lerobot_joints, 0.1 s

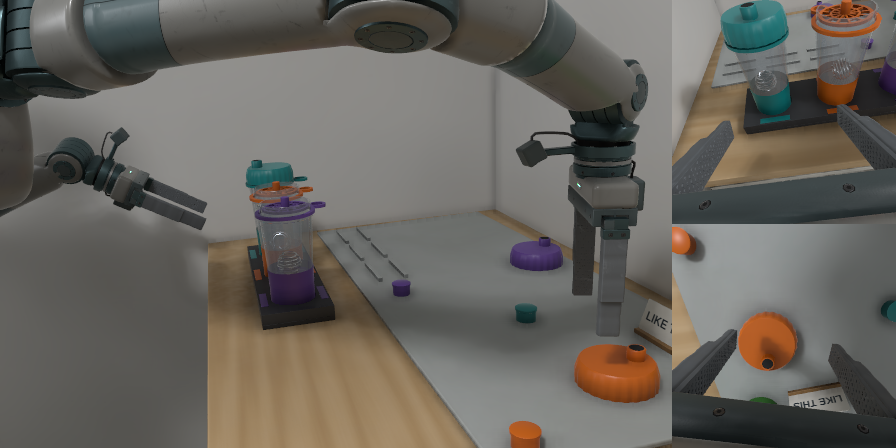R joints 73 106 -96 81 -81 69 -129, 251 -831 102, 0 1 -100, 98 20 0, 114. L joints 40 27 -65 124 30 -54 23, 528 -105 132, 43 -75 -50, -87 -50 0, 128. Torso joints 793. Base. Camera -540 -792 427, 90 34 -26, 33 -94 -7
{"right_j1.pos": 73.1, "right_j2.pos": 106.4, "right_j3.pos": -96.1, "right_j4.pos": 81.3, "right_j5.pos": -80.9, "right_j6.pos": 68.9, "right_j7.pos": -128.7, "right_grip.pos": 89, "left_j1.pos": 39.8, "left_j2.pos": 26.5, "left_j3.pos": -64.9, "left_j4.pos": 124.2, "left_j5.pos": 29.6, "left_j6.pos": -54.2, "left_j7.pos": 22.9, "left_grip.pos": 100, "t1.pos": 793.3, "forward.pos": 0.0, "left.pos": 0.0, "turn_left.pos": 0.0}

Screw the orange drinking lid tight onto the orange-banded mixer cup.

{"right_j1.pos": 73.1, "right_j2.pos": 105.9, "right_j3.pos": -98.5, "right_j4.pos": 76.0, "right_j5.pos": -78.8, "right_j6.pos": 67.1, "right_j7.pos": -141.6, "right_grip.pos": 89, "left_j1.pos": 39.8, "left_j2.pos": 26.6, "left_j3.pos": -64.9, "left_j4.pos": 124.3, "left_j5.pos": 29.6, "left_j6.pos": -54.3, "left_j7.pos": 22.9, "left_grip.pos": 100, "t1.pos": 793.3, "forward.pos": 0.0, "left.pos": 0.1, "turn_left.pos": 0.0}
